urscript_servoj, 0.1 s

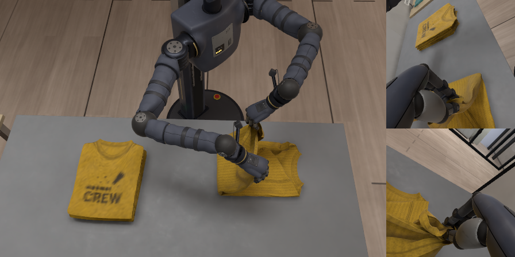R joints 87 64 -77 93 91 -57 -3, 610 -312 1027, 9 6 -99, 86 50 11, 0, tips 14 41 125, 23 51 126, 3 51 125, -13 47 122, -28 49 110. L joints 97 -1 -87 70 121 -73 -51, 455 -157 1029, 2 5 -100, 49 87 6, 0, tips 14 -38 125, 21 -52 126, 4 -51 125, -12 -47 122, -28 -49 109. Torso joints 656. Base. Camera 802 -753 2179, -37 30 -88, 68 73 -4
servoj([1.5251, 1.1226, -1.3487, 1.6150, 1.5964, -0.9960, -0.0459]) # right
rq_move(255) # right
set_thumb([0.014, 0.041, 0.125]) # right
set_index([0.023, 0.051, 0.126]) # right
set_middle([0.003, 0.051, 0.125]) # right
set_ring([-0.013, 0.047, 0.122]) # right
set_little([-0.028, 0.049, 0.110]) # right
servoj([1.6939, -0.0088, -1.5118, 1.2264, 2.1188, -1.2814, -0.8879]) # left
rq_move(255) # left
set_thumb([0.014, -0.038, 0.125]) # left
set_index([0.021, -0.052, 0.126]) # left
set_middle([0.004, -0.051, 0.125]) # left
set_ring([-0.012, -0.047, 0.122]) # left
set_little([-0.028, -0.049, 0.109]) # left
set_torso([0.656])
set_base([0.000, 0.000, 0.0000])

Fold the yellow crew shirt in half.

servoj([1.4882, 1.0596, -1.3515, 1.5635, 1.5846, -0.9424, -0.0715]) # right
set_thumb([0.019, 0.074, 0.108]) # right
set_index([0.019, 0.033, 0.117]) # right
set_middle([0.004, 0.042, 0.121]) # right
servoj([1.6710, 0.0172, -1.5274, 1.2058, 2.0931, -1.2976, -0.9290]) # left
set_thumb([0.019, -0.071, 0.108]) # left
set_index([0.019, -0.032, 0.117]) # left
set_middle([0.005, -0.042, 0.121]) # left
set_base([0.000, 0.000, 0.0006])
